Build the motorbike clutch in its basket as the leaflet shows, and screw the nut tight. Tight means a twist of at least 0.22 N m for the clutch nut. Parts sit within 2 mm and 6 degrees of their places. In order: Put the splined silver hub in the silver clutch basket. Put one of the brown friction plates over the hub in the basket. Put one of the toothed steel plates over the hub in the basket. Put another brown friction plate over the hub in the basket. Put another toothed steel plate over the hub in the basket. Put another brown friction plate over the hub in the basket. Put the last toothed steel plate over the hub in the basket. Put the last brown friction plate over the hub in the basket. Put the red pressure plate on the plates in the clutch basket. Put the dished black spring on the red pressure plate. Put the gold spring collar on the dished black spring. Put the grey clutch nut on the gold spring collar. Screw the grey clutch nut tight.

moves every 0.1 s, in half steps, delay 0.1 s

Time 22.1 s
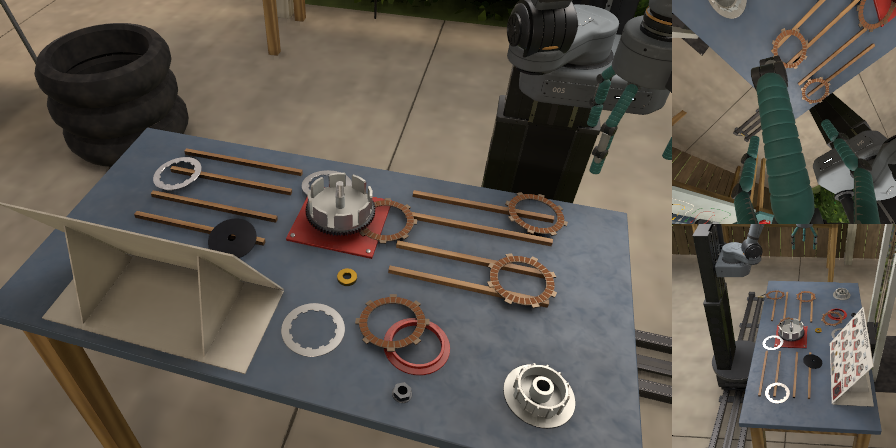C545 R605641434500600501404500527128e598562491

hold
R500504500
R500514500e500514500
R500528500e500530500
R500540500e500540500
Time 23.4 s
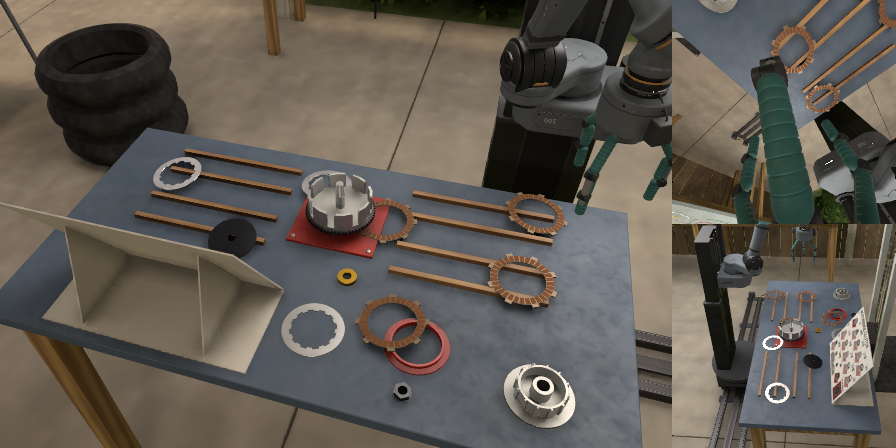C545 R606664434500600501404500527128e598581491

R500540500e500540500
R500542500e500540500
R500534500e500540500
R500520500e500534502
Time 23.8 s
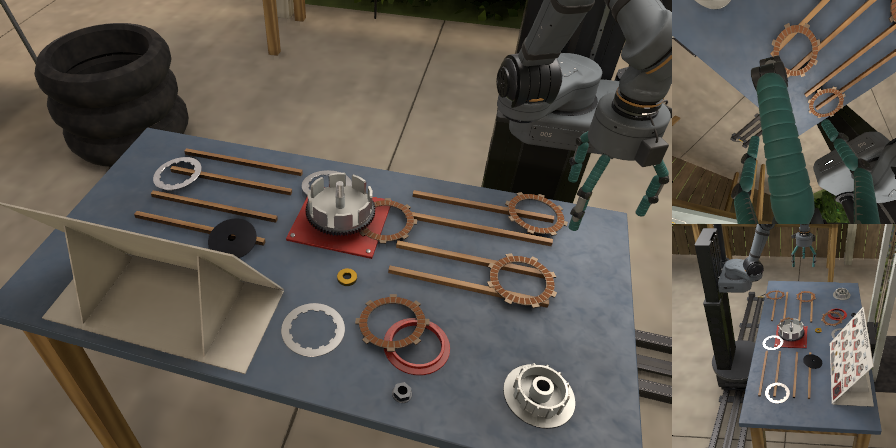C545 R606673434500600501404500527128e598591491

hold
R500502500
hold
hold
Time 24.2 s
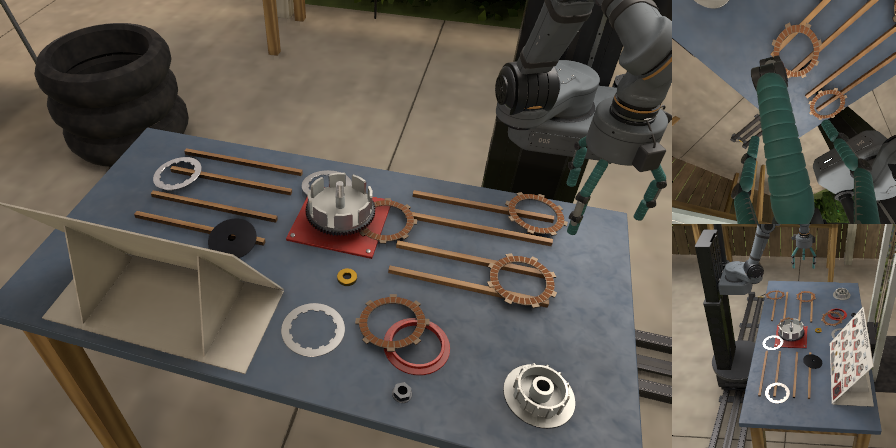C545 R606674434500600501404500527128e598595491

hold
R490502478
R479508454498498500500
R469526434498496500500
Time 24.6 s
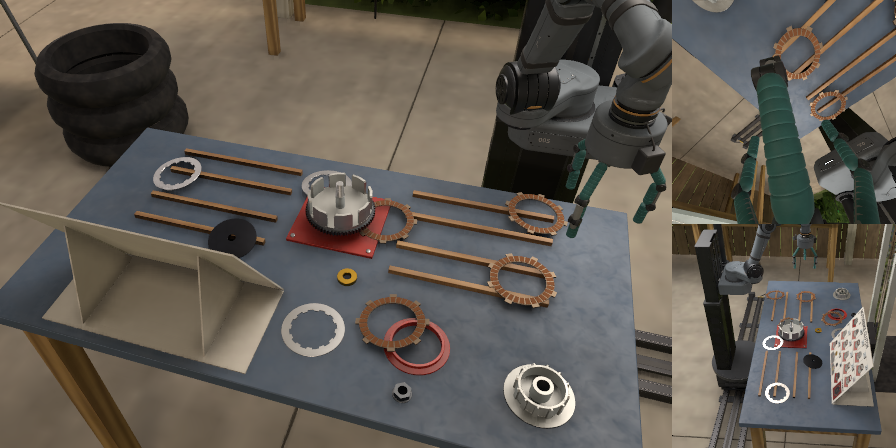C545 R604674430500600500404500527128e598595490

R465540422498496502472
R463548416496496502500
R463550416494496502500
R461548416494494502500
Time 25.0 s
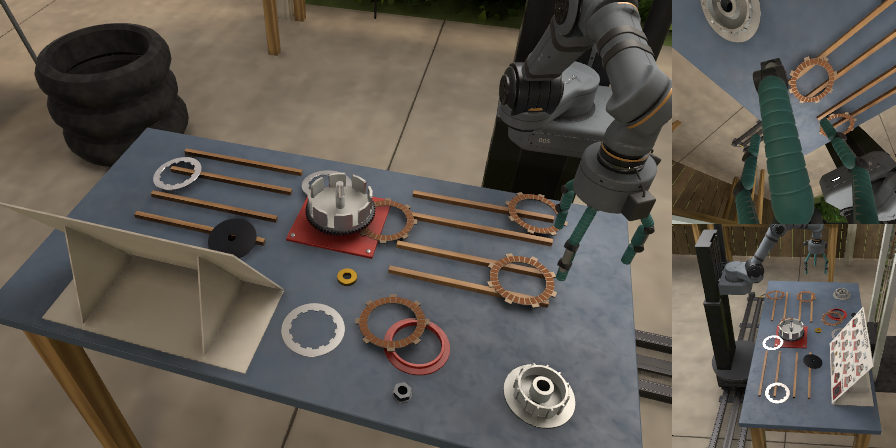C545 R596683413500600499403500524120e597602475

R461548416
R461548416494496502500
R463548416494496502500
R463548416494496502500
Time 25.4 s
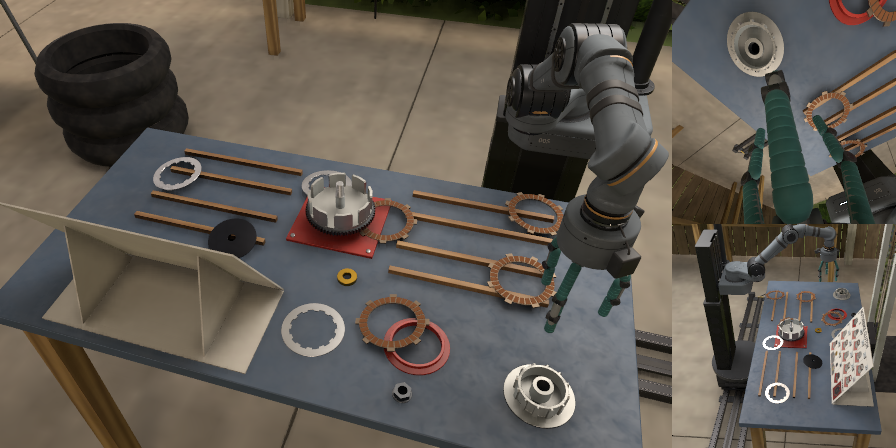C545 R588694395499600498402500521100e595614458

R463548416494494502500
R467544426
R475536442494498502500
R484526464
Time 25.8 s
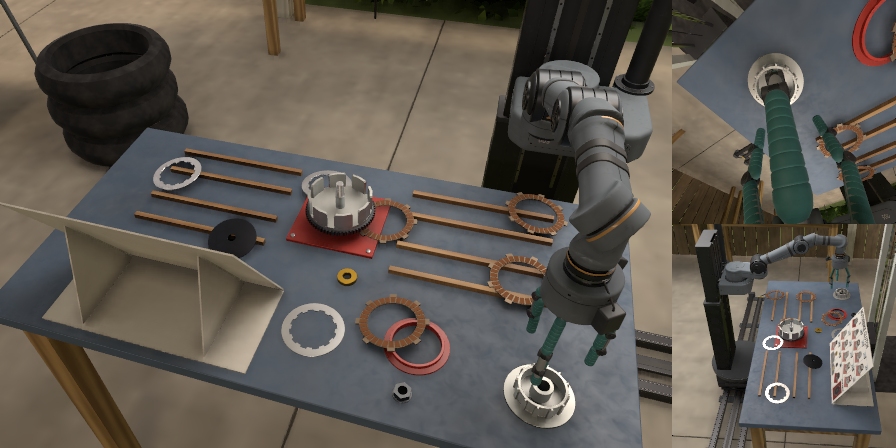C545 R581704379500600496402500518100e593632442

R492516484
R498508494498498502500
R500504496
R500502496
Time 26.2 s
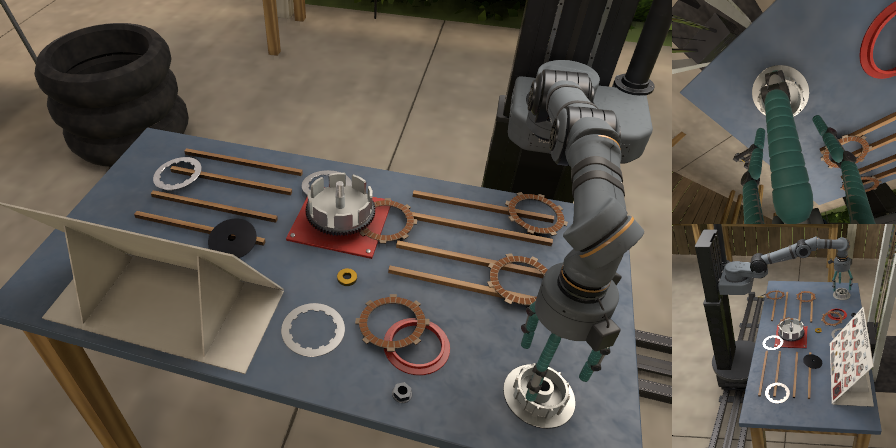C545 R579707376499600494401500517100e593638438

hold
hold
hold
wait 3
R500516498498502500500
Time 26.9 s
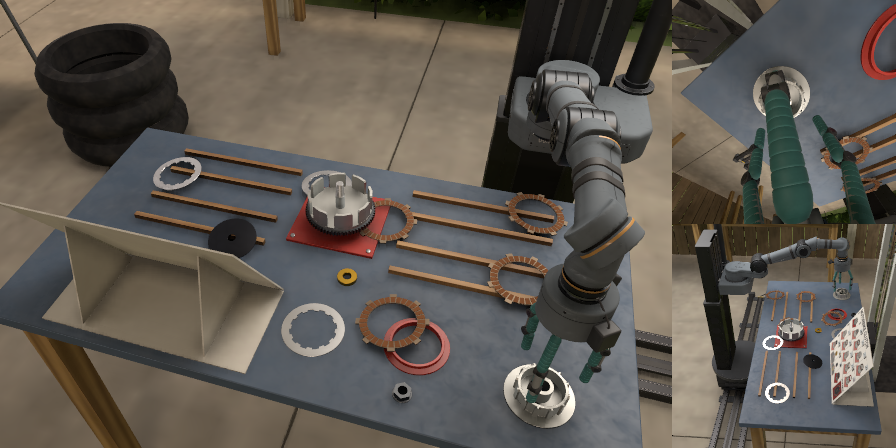C545 R579707376498600494401500517100e594639438

R500530494
R498534494498500502500
R500532496
R500524498
